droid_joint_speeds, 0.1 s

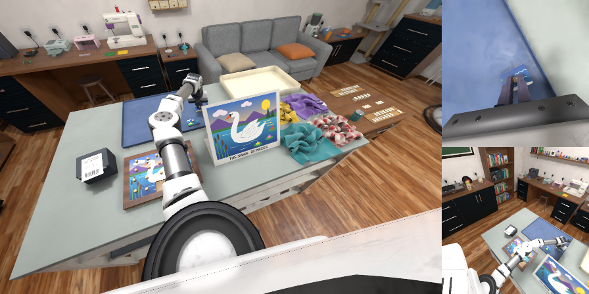R joints -19 87 97 43 93 62 -18, 1011 -45 30, 36 -6 -93, -14 -99 1, 10. Torso joints 630. Base. Camera 242 -16 613, 59 -13 -80, -21 -98 0

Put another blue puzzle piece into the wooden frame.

[-0.06, 0.03, 0.01, 0.12, 0.01, 0.02, -0.06, 1.00, 0.000, 0.000, 0.000, 0.00]
